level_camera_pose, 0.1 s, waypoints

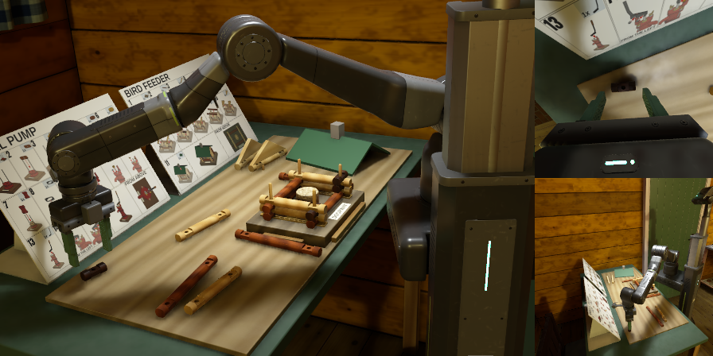R -380 605 1113, 0 100 0, 68 0 73, 65. Base. Camera 669, -2 39 92, 100 6 0
R405651528500600500568500573065 B500500500

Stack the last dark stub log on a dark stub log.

R405657528
